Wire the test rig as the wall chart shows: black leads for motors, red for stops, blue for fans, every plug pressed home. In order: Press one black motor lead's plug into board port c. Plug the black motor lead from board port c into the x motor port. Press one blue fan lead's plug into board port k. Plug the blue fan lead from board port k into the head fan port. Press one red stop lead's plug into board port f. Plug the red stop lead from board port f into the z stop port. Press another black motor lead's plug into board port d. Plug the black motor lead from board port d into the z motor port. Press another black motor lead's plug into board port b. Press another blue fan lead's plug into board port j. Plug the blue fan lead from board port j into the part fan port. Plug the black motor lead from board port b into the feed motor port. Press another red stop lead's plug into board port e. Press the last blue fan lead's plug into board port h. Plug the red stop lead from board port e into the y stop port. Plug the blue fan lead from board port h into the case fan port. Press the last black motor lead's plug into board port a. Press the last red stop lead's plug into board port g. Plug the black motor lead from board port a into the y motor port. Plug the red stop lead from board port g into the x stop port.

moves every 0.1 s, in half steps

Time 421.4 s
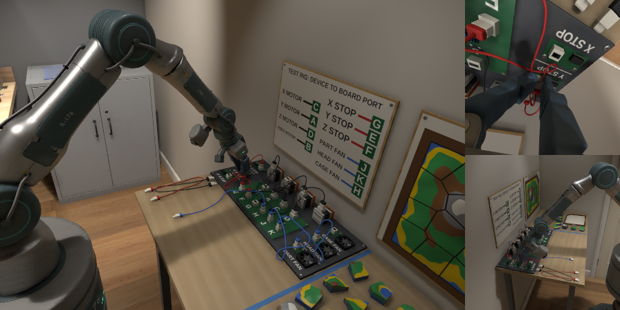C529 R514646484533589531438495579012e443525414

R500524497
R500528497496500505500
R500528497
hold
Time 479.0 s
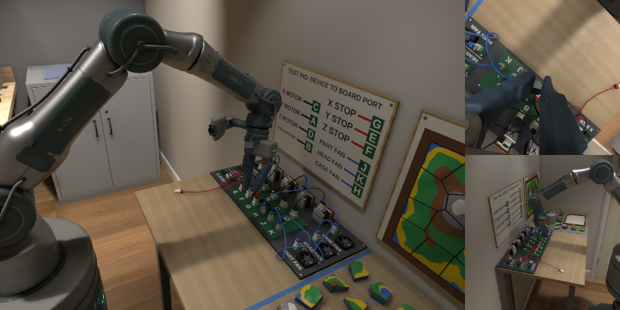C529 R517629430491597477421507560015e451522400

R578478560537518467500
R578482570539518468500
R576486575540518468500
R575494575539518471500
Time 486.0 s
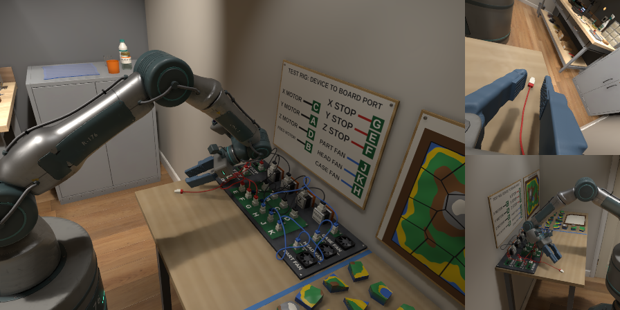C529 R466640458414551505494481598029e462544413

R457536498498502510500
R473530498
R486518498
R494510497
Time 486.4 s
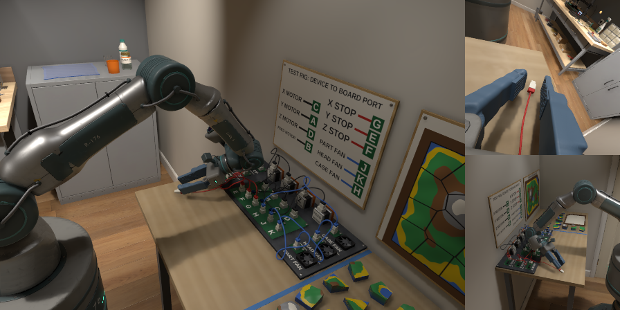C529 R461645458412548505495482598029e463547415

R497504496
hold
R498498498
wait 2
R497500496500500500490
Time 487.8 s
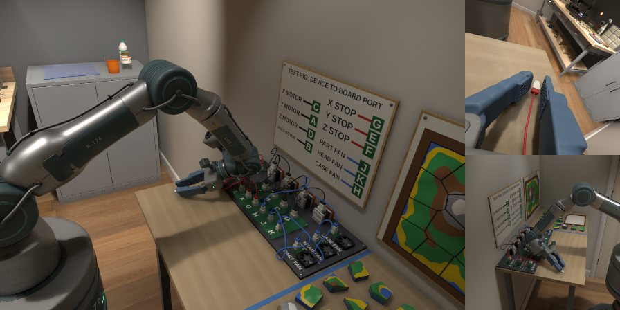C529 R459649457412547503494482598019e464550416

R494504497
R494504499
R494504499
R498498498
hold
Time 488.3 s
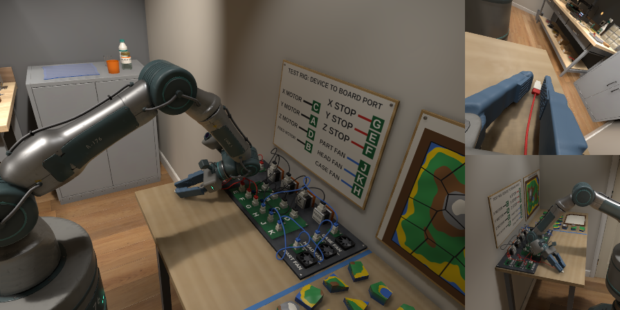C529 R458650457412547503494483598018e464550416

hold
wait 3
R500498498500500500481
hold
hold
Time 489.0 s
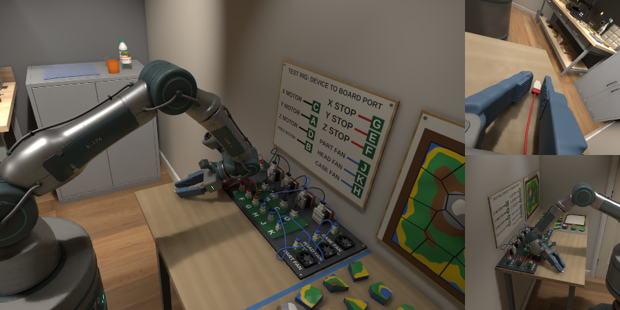C529 R458650457412547503494483598014e464550416

hold
R498498498
hold
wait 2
R498488500502500498500
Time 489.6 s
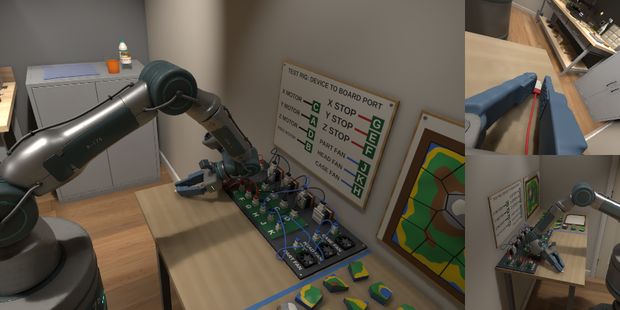C529 R458650457412547503494483598012e464550416

R500474500503500494500
R506462501502498484500
R513458504502496471500
R521458509501492460500
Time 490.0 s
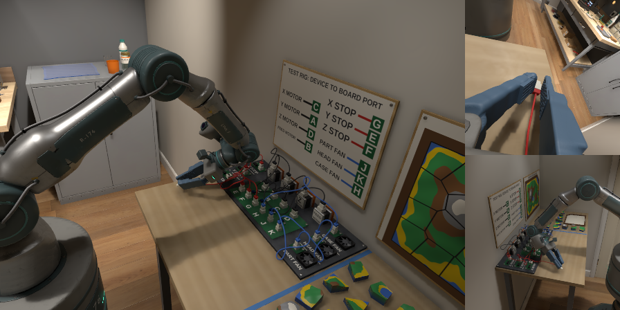C529 R461643458419559503490482598012e459542414

R530460514501490451500
R537464517503492447500
R541468519505492445500
R543474517505492444500
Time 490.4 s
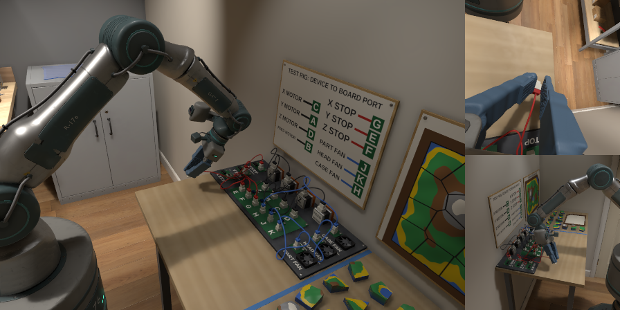C529 R469637462446584500477486596012e448527412

R547478519505490446500
R550480521507490446500
R553482523508490447500
R554484524509490447500
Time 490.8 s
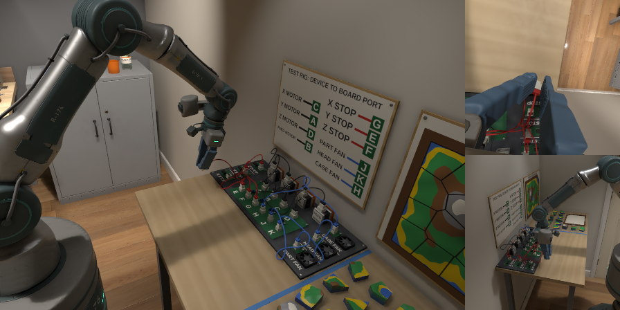C529 R479634467481598502466492594012e437518409

R554488525511488447500
R553490524514486447500
R553494523516484449500
R552500523518482452500
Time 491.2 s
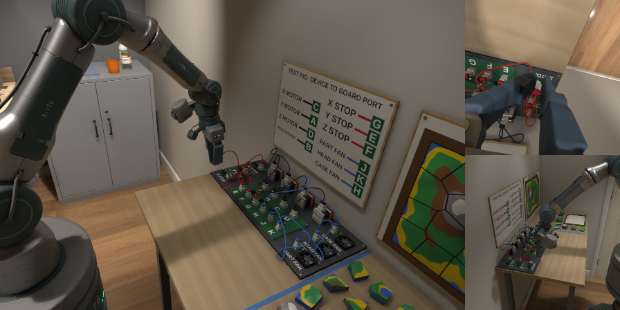C529 R491633472516598511454497589012e430513407

R548508522520480456500
R539518517520480463500
R529526511517482473500
R515532506513488485500
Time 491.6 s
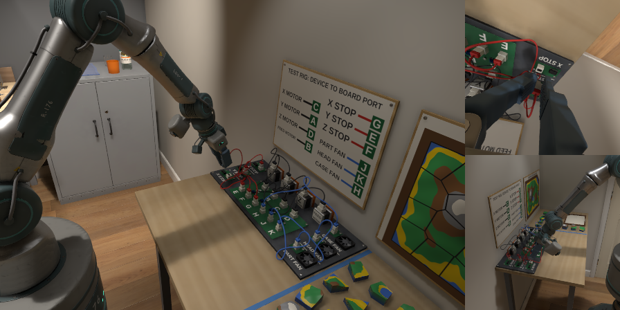C529 R498637476535589527442498581012e430512407

R507532500505492494500
R501524498
R500514497500500500500
R500506497
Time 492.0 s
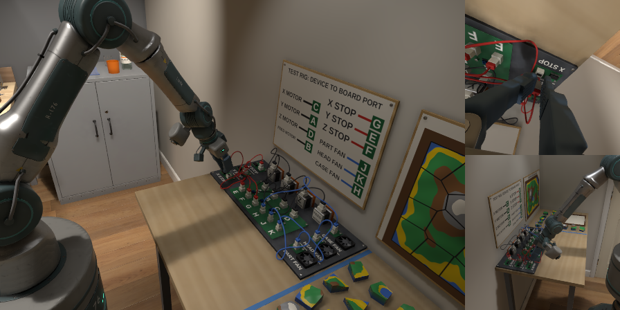C529 R499642477536589529440498580012e432515409

R498506496
hold
hold
hold
R498498499
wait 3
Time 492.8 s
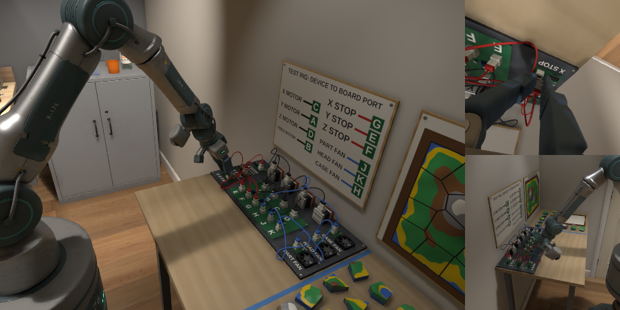C529 R499643477536589529440498580012e433515409

R497500498502496497500
R497502495505494497500
R497504495507492495500
R498504496505492497500
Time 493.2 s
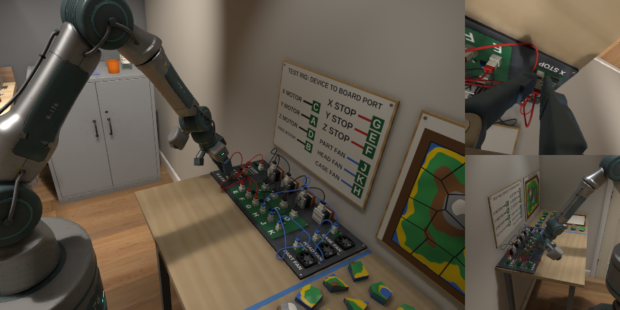C529 R499644476537587533437497578012e433515409

R498506499503496497500
R499506499
R499504499
R497504497
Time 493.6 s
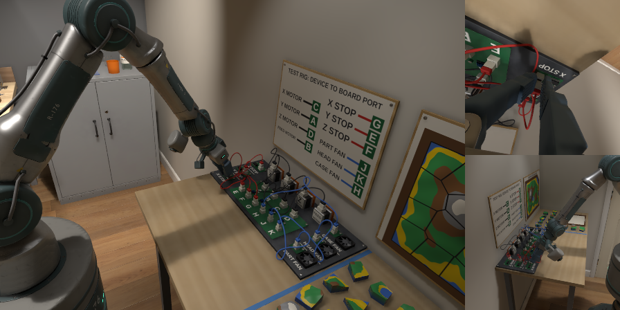C529 R499645476537586534435497576012e434516409

R497504497
R497506497
R499506499
R499506499
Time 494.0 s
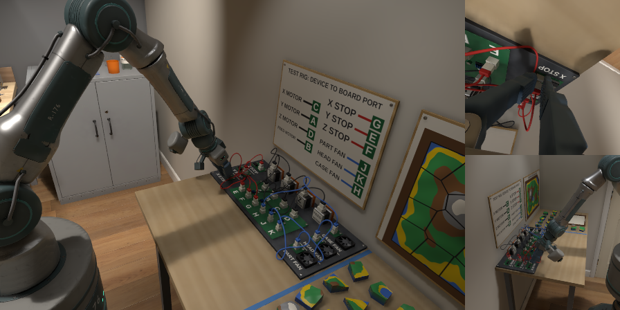C529 R499646476537586535435497576012e434516410

R499506499
hold
hold
R499512499
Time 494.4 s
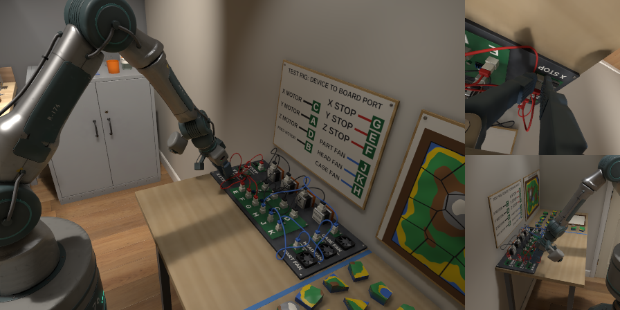C529 R499646476537586535435497576012e435516410

R499520499499500501500
R500524497497500503500
R500524497497500503500
R500526497
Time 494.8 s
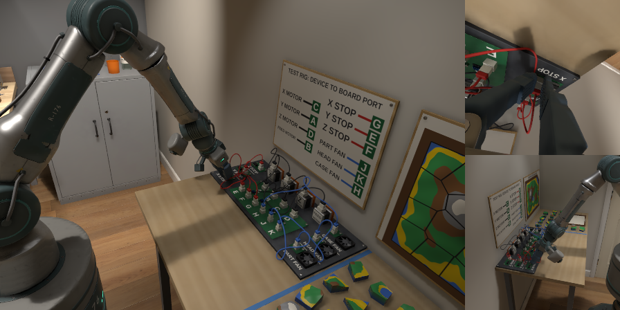C529 R499648476537586535435497576012e435517411

R500528497
R499528499496500504500
hold
hold
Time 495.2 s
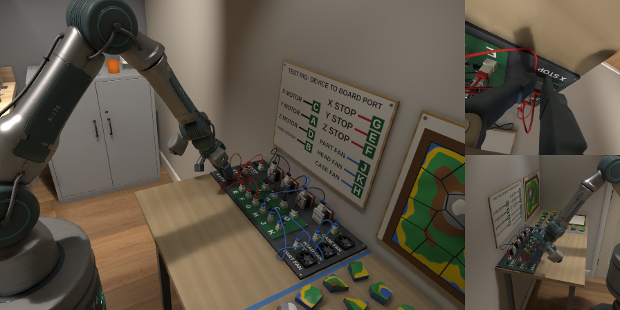C529 R499648476537586535435497576012e436518411

hold
R497512497497500503500
R497498497
R496494496499500501500
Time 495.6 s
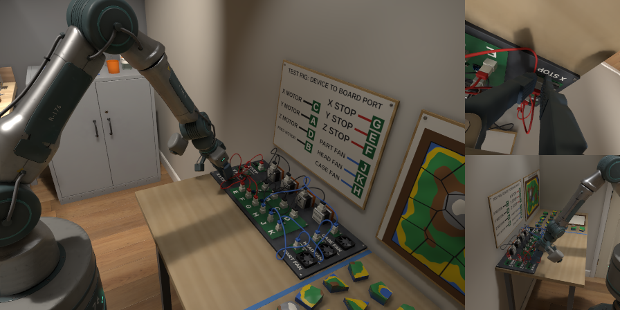C529 R499648476536587534436497576012e435517410

R497494497500500500510
R497494497500500500506
hold
hold
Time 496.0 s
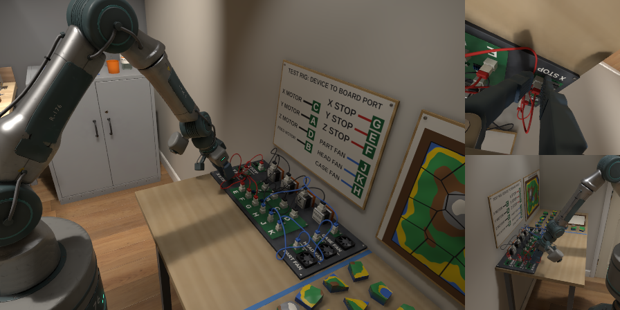C529 R499647476536587534436497576018e435517410

R497496497
R496494499
R493490499
R488476495
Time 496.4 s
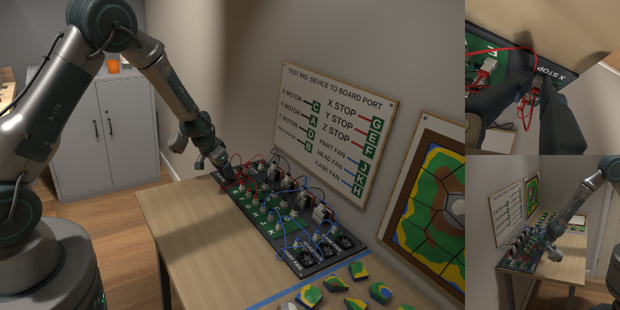C529 R499647476536587534436497576018e434516410

R484458488
R478436480
R473424476
R472420475
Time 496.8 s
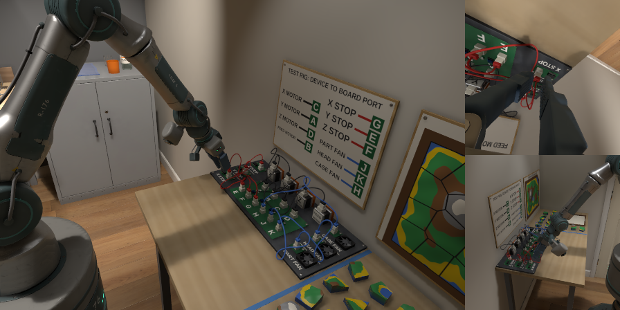C529 R495635473536587534436497576018e428509403

R473426476
R476438479
R482450484
R488464487
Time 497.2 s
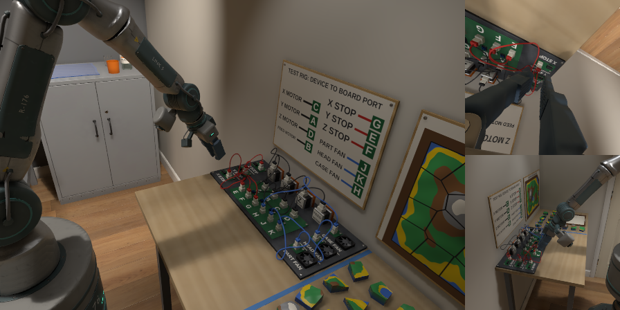C529 R490622469536587534436497576018e419503394

R491476489
R494486495
R497494497
hold
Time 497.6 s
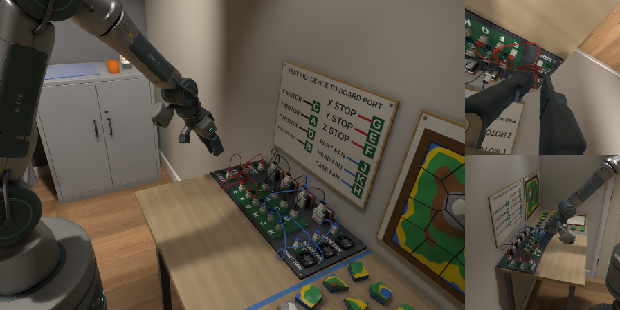C529 R489619468536587534436497576018e418501392

hold
hold
hold
hold
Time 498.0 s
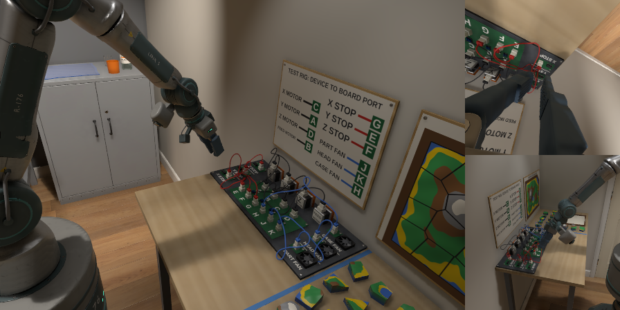C529 R489619468536587534436497576018e418501392

hold
hold
hold
hold
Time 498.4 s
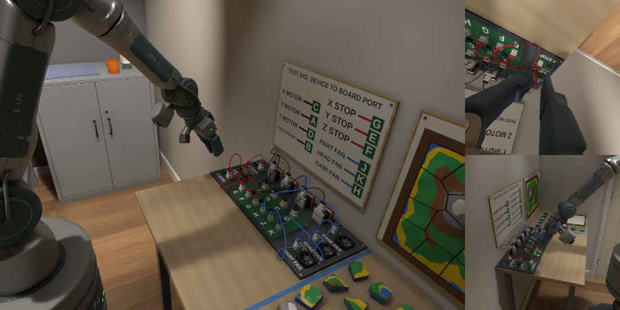C529 R489619468536587534436497576018e418501392

done
